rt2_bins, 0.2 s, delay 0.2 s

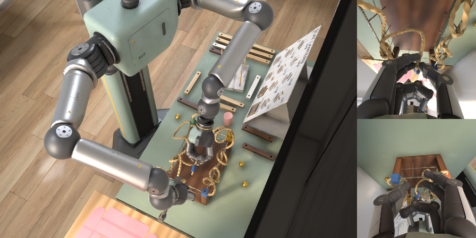R 539 -282 161, -15 44 -89, -94 -33 0, 27, tips 0 -23 145, 23 24 147, 0 21 147, -23 -21 97. L 496 -155 156, 14 -42 -89, 95 31 0, 4, tips 0 12 145, 23 -1 142, 0 -9 146, -23 22 97. Base. Camera 928 -590 1442, -40 34 -85, 72 69 -6

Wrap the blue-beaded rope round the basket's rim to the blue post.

0 128 128 114 127 128 128 201 128 128 128 128 128 128 128 128 128 128 128 128 128 123 110 129 127 127 255 128 128 128 128 128 128 128 128 128 128 128 128 128 128 128
